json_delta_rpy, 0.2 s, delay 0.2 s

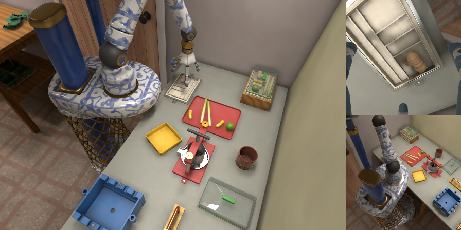R 319 266 73, 0 -1 -100, -23 97 -1, 142, tips 0 -83 147, 71 41 147, -71 41 147. Base. Camera 446 -669 882, -13 61 -78, 98 21 0

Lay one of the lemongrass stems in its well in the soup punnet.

{"arm": {"position": {"x": 3.3, "y": -7.0, "z": 1.9}, "rotation": {"roll": 0.1, "pitch": -0.5, "yaw": 3.3}, "grip": 0.83, "thumb": {"thumb_x": 0.0, "thumb_y": 4.0, "thumb_z": 0.4}, "index": {"index_x": -4.0, "index_y": -2.2, "index_z": 0.5}, "middle": {"middle_x": 3.8, "middle_y": -2.7, "middle_z": 0.4}}}
